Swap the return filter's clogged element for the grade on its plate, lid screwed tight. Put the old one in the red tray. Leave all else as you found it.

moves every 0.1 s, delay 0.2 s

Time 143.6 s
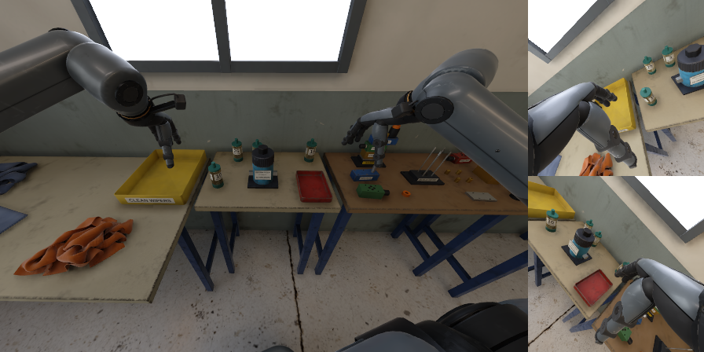C540 R570566352500600500471499596096t517487622i529606624m506607625r482607621e624564265 L440567351500600499529499404096t517513622i529394623m506393625r482393621e389537262

hold
R500498500 L500498500
R500493500e500493500 L500492500e500493500
R500486500e500485500 L500485500e500485500
R500479499e500480500 L500479500e500480500
R500474499e500477501 L500475499e500478500
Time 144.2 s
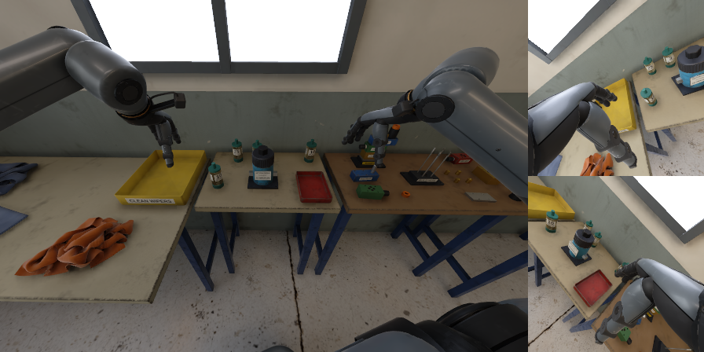C540 R570566352499600500471499596096t517487622i529606624m506607625r482607621e624564265 L440567351500600499528499404096t517513622i529394623m506393625r482393621e389538261

R500473500e500476502 L500473499e500476500
R500475500e500476501 L500475500e500476500
R500479500e500478500 L500479500e500478500
R500480500e500479499 L500481500e500479500
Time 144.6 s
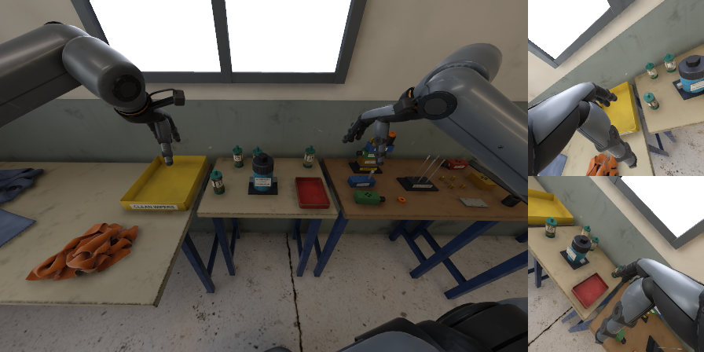C540 R570565352500600500471499596096t517487622i529606624m506607625r482607621e624564266 L440565351500600500528500404096t517513622i529394623m506393625r482393621e389538262

R500479500e500479500 L500479500e500479500
R500478500e500479500 L500478500e500479500
R500479500e500479500 L500479499e500479500
R500480499e500479499 L500480499e500479500
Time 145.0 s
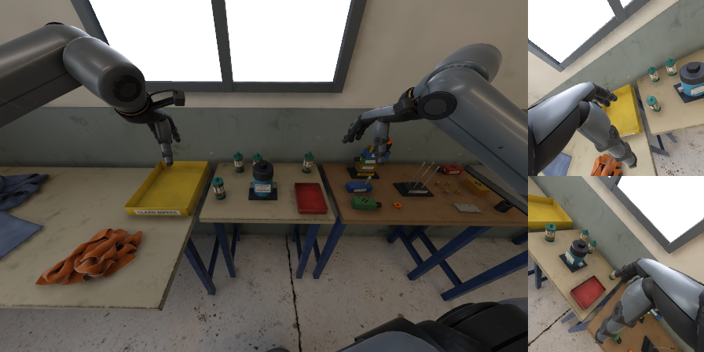C540 R570565352500600500471499596096t517487622i529606624m506607625r482607621e624564265 L440565351500600499529499404096t517513622i529394623m506393625r482393621e389538262

R500480499e500479499 L500480500e500479500
R500483500e500481499 L500483500e499480500
R500489500e500486499 L500489500e499486499
hold
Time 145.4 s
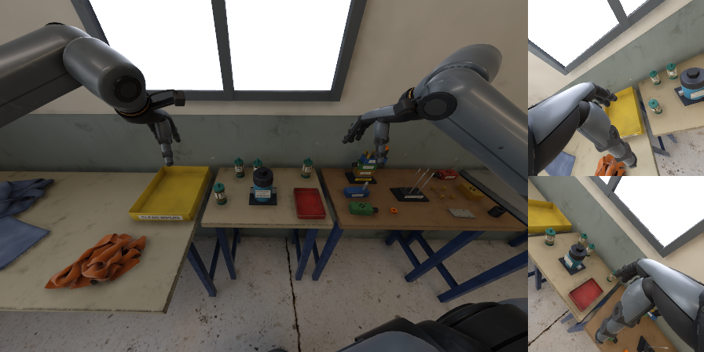C540 R570565352500600501471499596096t517487622i529606624m506607625r482607621e624564265 L440566351500600499529499404096t517513622i529394623m506393625r482393621e389538262

hold
hold
hold
hold
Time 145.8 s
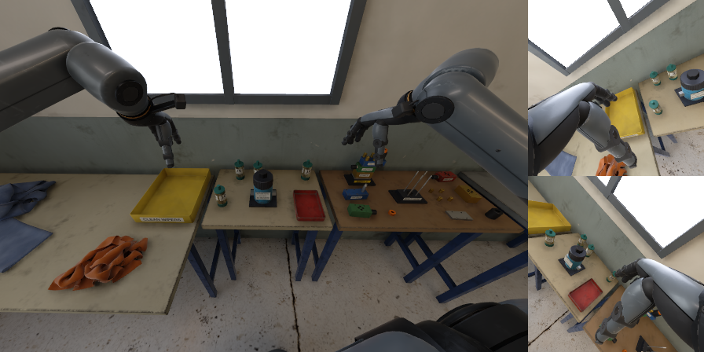C540 R570566352500600500471500596096t517487622i529606623m506607625r482607621e624563265 L440567351500600499528499404096t517513622i529394623m506393625r482393621e389537262

B501500499
B508500494
B520500484
B533499474
B544499465
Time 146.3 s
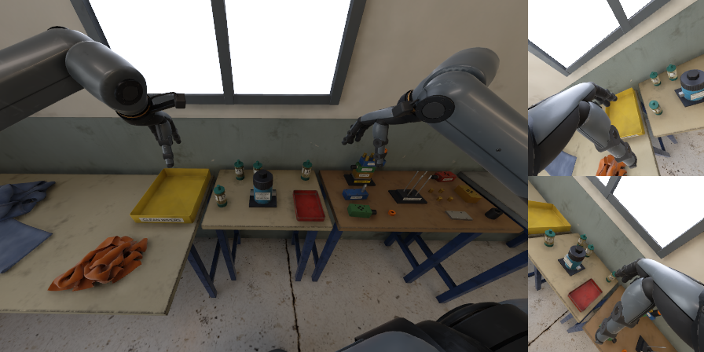C540 R570566352500600501471499596096t517487622i529606623m506607625r482607621e624563266 L440566351500600500529500404096t517513622i529394623m506393625r482393621e389537263

B553498459
R501502504 L501502505 B558498455
B562497452
B562497454
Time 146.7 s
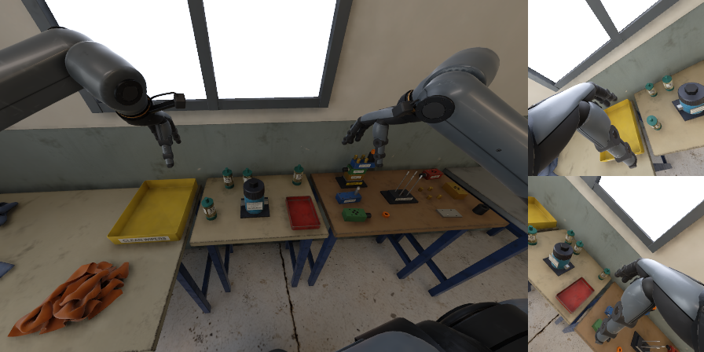C540 R570566352500600501471499596096t517487622i529606623m506607625r482607621e624563265 L440567351500600500529500404096t517513622i529394623m506393625r482393621e389537262

B560497455
B554498460
B547498466
B537499473
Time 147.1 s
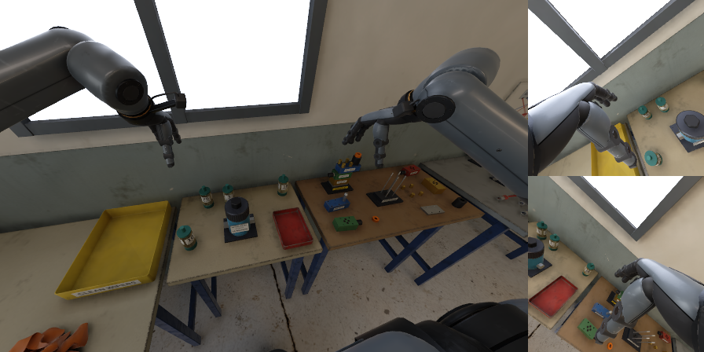C540 R571566352500600500471499596096t517487622i529606623m506607625r482607621e624563265 L440567351500600499529499404096t517513622i529394623m506393625r482393621e389537262

B526499481
L500497494 B513500491
R500497495
R499497495
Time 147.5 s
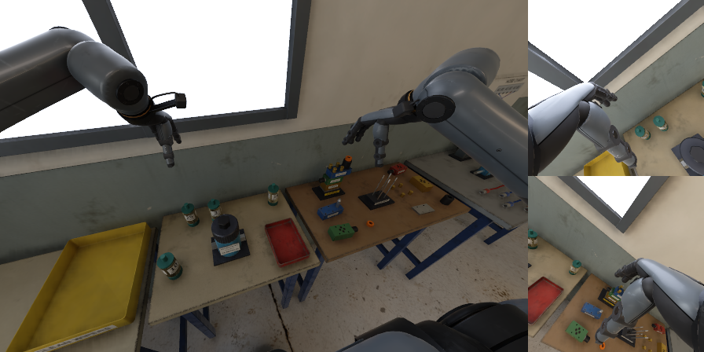C540 R571566352500600500471500596096t517487622i529606623m506607625r482607621e624563263 L440567351500600499529499404096t517513622i529394623m506393625r482393621e389537261

hold
hold
hold
hold
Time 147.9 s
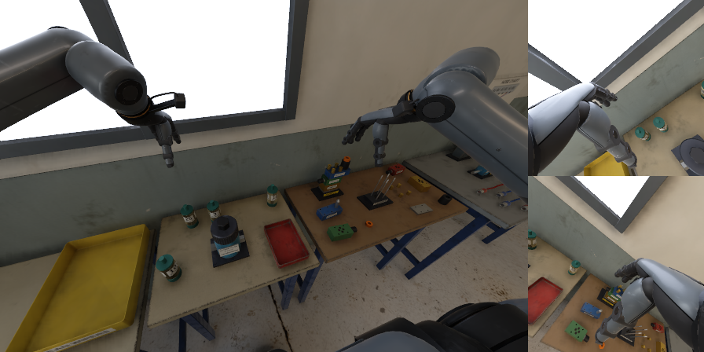C540 R570566352500600501471499596096t517487622i529606623m506607625r482607621e624563266 L440566351500600500528500404096t517513622i529394623m506393625r482393621e389537263

R500500500
hold
hold
L501502500m500501500r500501500
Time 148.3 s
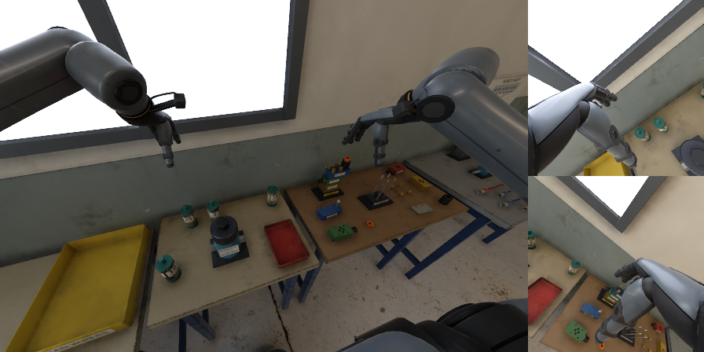C540 R570566352500600500471500596096t517487622i529606623m506607625r482607621e624563264 L440567351500600499529499404096t517513622i529394623m506393625r482393621e389537261

L506511499500502500500t500495502i499506501m500506500r501506500
L512523496500504500500t500489502i499511501m500512500r501512500
L518535492500507500500i499511501m500512500r501512500
L523543490500510500500t500489500i499512500m500512500r501512500
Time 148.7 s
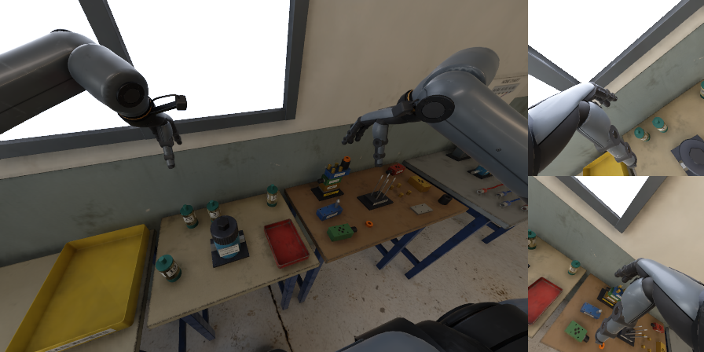C540 R570566352500600500471499596096t517487622i529606623m506607625r482607621e624563265 L441569351500600499527499404096t517512622i529396624m506395625r482395621e389538262

L525548490500514500500t500490500i499512500m500512500r501512500
L526549491500517500500t500490500i499511500m500512500r501511500
L526549490500518500500t500490500i500504500m500505500r500505500
L526549490501518500500t500497500i500503500m500504500r500504500
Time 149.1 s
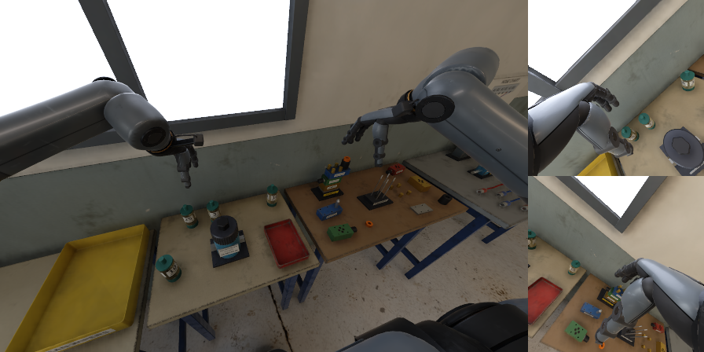C540 R570566352500600500471499596096t517487622i529606623m506607625r482607621e624563265 L450586347500600499513499401069t517497624i527412625m506411625r484411621e388544262

L526548490501515500500t500498500i500502500
L525546490500512499500t500498500
L520537492500508499500t501483498i499509499m500505499
L514526494500505500500t500498500i500501500m500501500
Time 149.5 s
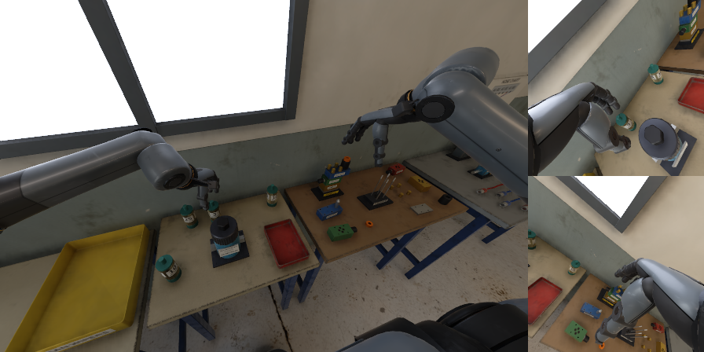C540 R570566352500600500471499596096t517487622i529606623m506607625r482607621e624563265 L462607343499600500488500401055t517490624i527418625m506418625r484418621e388554263

L508514497i500498500m500499500
hold
hold
hold
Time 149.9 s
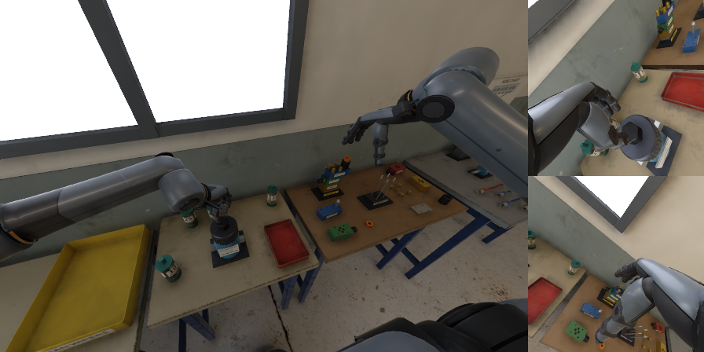C540 R570566352500600500471499596096t517487622i529606623m506607625r482607621e624563265 L468619340500600500479500402047t517484624i526421625m506420624r484419621e390560265

hold
hold
L499506496
L498512492500501500500
L498517492
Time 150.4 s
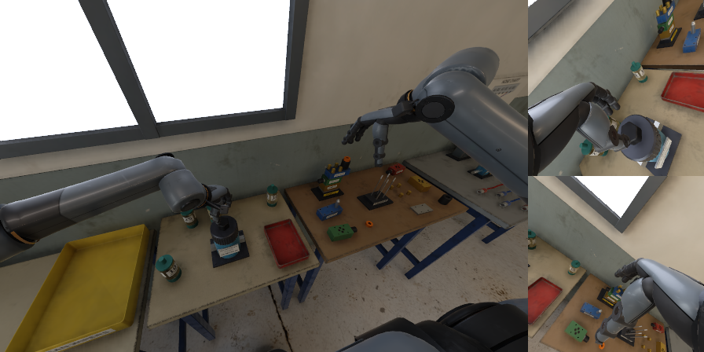C540 R570566352500600500471499596096t517487622i529606623m506607625r482607621e624563265 L468619340500600500479500402052t517487624i527419625m506419624r484419621e390560265

L498518495
L500518497
L500516499
L500509500
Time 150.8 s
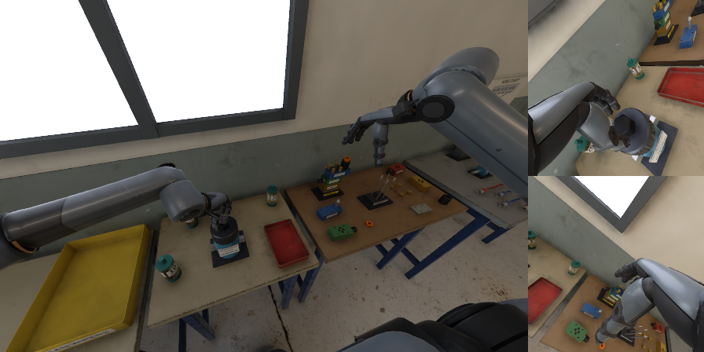C540 R570566352500600500471499596096t517487622i529606623m506607625r482607621e624563265 L467626337500600500478500402052t517487624i527419625m506419624r484419621e389562264

L500503500
hold
hold
Lt500497500i500503500m500503500r500503500
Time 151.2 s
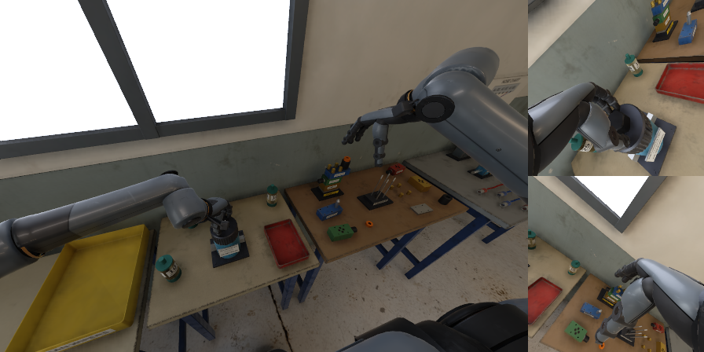C540 R570566352500600500471499596096t517487622i529606623m506607625r482607621e624563265 L467630337500600500478500402052t517487624i527419625m506419624r484419621e389564264

Lt500491500i499508500m500508500r501508500
Lt500488500i499512500m500512500r501512500
Lt500489500i499512500m500512500r501512500
Lt500499500i500502500m500501500r500505500
Lt501485496i499508498m500502499
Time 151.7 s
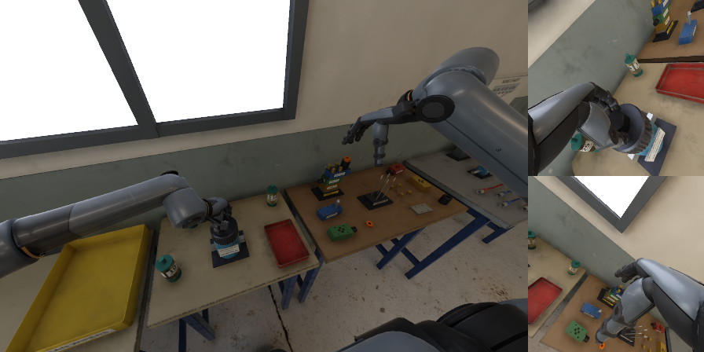C540 R570566352500600500471499596096t517487622i529606623m506607625r482607621e624563265 L467630337500600500478500402037t517480624i526426625m506426625r485426621e389564264

Lt503468489i499517495m500506497
Lt505458482i498524492m500511496
L500499500500499500500t505460483m500512496
L500499501500492500500t506458481i498528490m500516495r500504500
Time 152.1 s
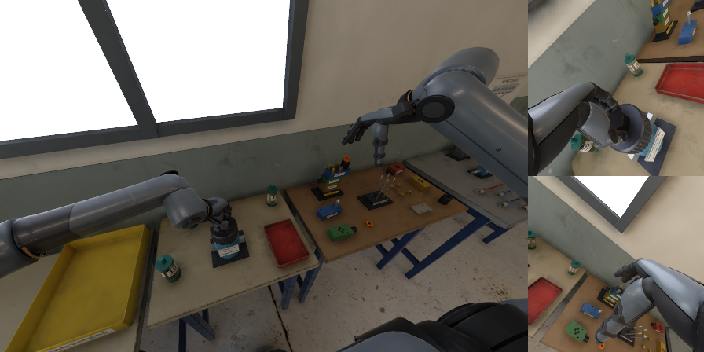C540 R570566352500600500471499596096t517487622i529606623m506607625r482607621e624563265 L467630337500600500478500402032t517477623i526428625m506428625r485431621e389564264

L500499501500484499500
L499499501500479500500
L498499501500478500500
L497499501500485500500t513459481i498526491m500517494
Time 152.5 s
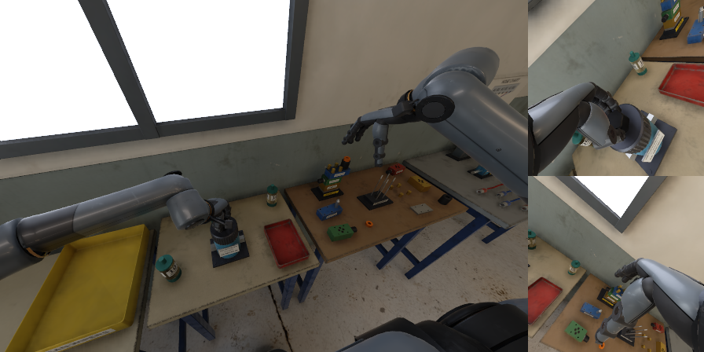C540 R570566352500600500471499596096t517487622i529606623m506607625r482607621e624563265 L468630337501600500489500401031t513475623i526429625m506428625r486434621e390565265

hold
Lt516458481
R498500500
L497499500500497501500
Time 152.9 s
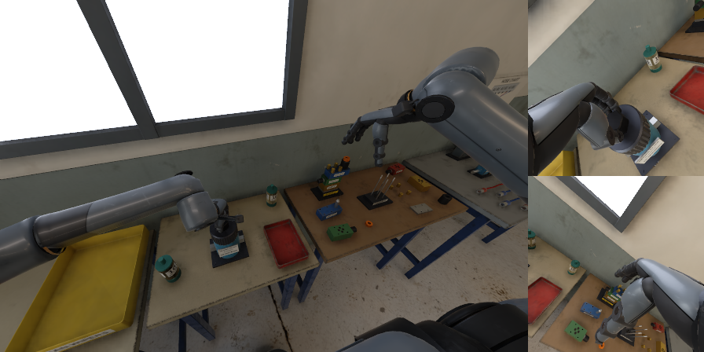C540 R570566352499600500471499596096t517487622i529606623m506607625r482607621e624563265 L468630337501600500509500400030t510475623i526430625m506427625r486435621e392566267

L497499500500487500500
L497499501500474500500
R500499499 L498499501500460500500
L499499501500450500500
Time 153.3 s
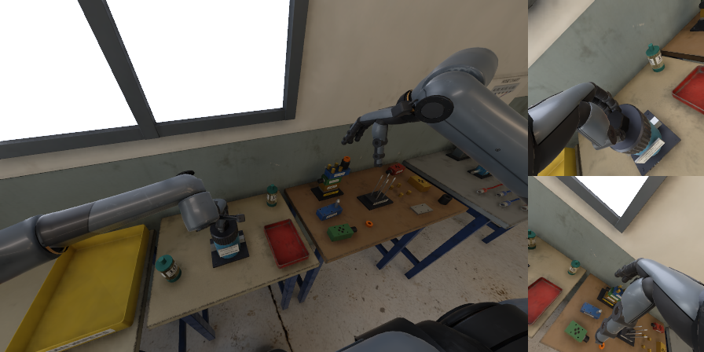C540 R570566352500600500471499596096t517487622i529606623m506607625r482607621e624563265 L468630337501600500516500401031t514476623i526429625m506428625r486435621e393567268

L499499500500446500500e541497532
L499500500500445500500e542481532
L498500500500445501500e543475529
L498499499500445500500m500513495e541477523
